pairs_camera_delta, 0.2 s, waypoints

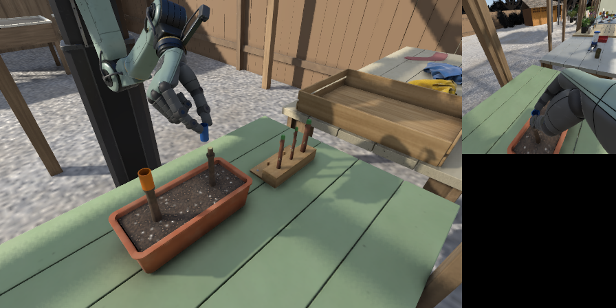R -62 -66 510, 57 80 20, -50 53 -68, 3, tips 19 41 148, 21 73 150, 8 54 76, -14 51 67. Camera 495, 0 -80 -60

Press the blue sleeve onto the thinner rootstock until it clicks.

position x=+9 y=+6 z=-2 rotation rx=-0.7 ry=+0.6 rz=-0.8 grip=-3 thumb thumb_x=+2 thumb_y=+15 thumb_z=-4 index index_x=+2 index_y=-15 index_z=-5 middle middle_x=+0 middle_y=+0 middle_z=+0 ring ring_x=+0 ring_y=-1 ring_z=+1
